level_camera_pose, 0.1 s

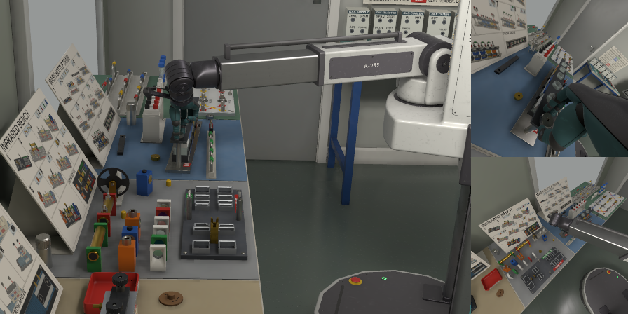R -137 732 1936, -1 100 0, 7 0 100, 28, tips 17 27 122, 24 69 123, 7 70 122, -8 30 72, -17 31 62. Base. Camera 849, 1 38 92, 100 -3 0
R466683734499600500507500600028t500500500i500500500m500500500r500500500l500500500 B500500500

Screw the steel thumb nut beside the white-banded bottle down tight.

R466683734499600501456499590026t500502499m500498500r500499499
